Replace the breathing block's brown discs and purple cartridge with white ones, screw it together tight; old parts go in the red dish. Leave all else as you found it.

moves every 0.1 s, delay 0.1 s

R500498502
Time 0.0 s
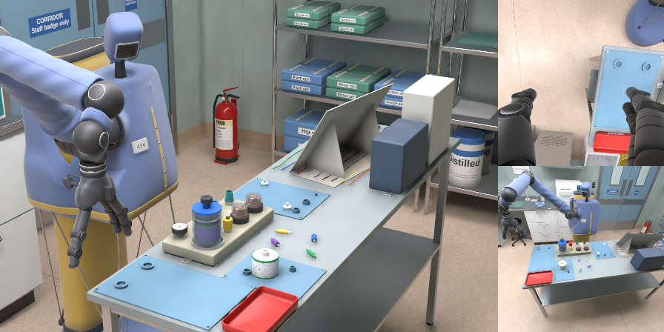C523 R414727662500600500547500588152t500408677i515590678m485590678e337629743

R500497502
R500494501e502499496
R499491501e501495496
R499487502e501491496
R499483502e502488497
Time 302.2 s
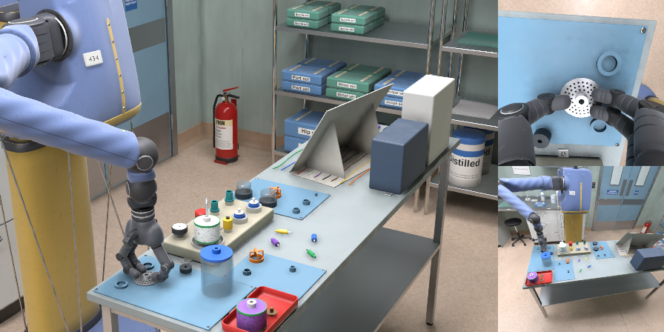C523 R434777708501600499413501550030t500473659i515525660m485525660e345641674

Rt500505500
Rt500503500i500495500m500495500
Rt500503500i500495500m500495500
Ri500495500m500495500
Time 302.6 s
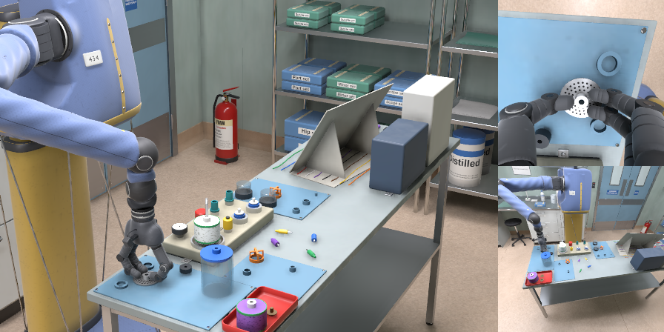C523 R434777708501600499413501550020t500478659i515520660m485520660e345641674

Rt500503500i500495500m500495500
Rt500504500i500495500m500495500
Rt500504500i500500501m500495500
Rt500499500i500501500m500495500
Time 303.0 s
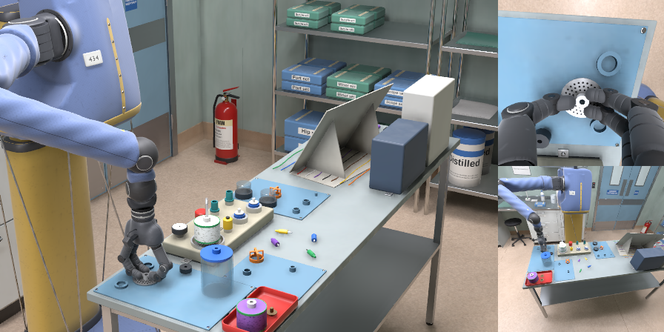C523 R434777708501600499413501550012t500481659i515515660m485515660e345641674

Rt500501499i500498499m500499499
Rt500503498i500496498m500498498
Rt500505497
Rt500504498
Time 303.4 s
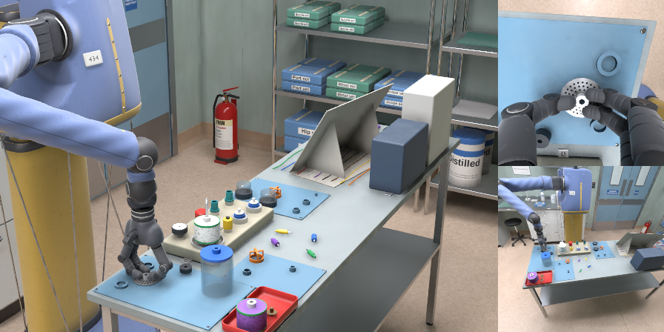C523 R434777708501600499413501550011t500481659i515515660m485513660e345641674

Rt500504498i500496499m500497499
hold
hold
R500487501
R501474503
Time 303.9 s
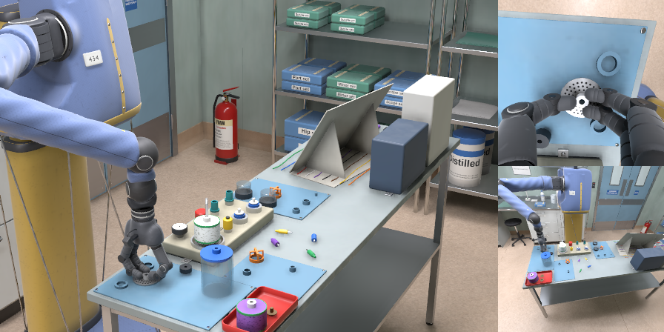C523 R434777708500600499413501550010t500482658i515515660m485513660e345641674

R508461508
R515454515
R523452522t500504498i500496497m500497498e520478502
R528454526i500495497m500496498e531477504
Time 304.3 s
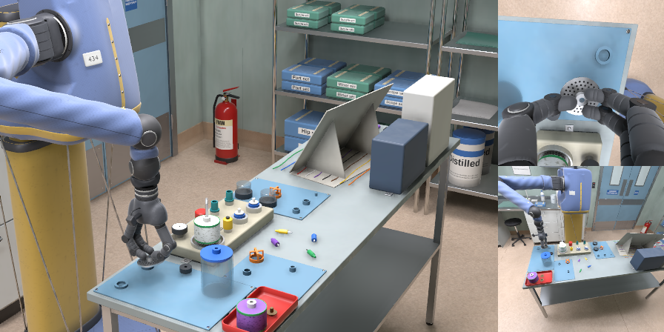C523 R438761711501600499413502550009t500482658i515514661m485513660e345636674

R531456529e535478505
R531456529e534479506
R531456529e532477507
R529457528e533475509
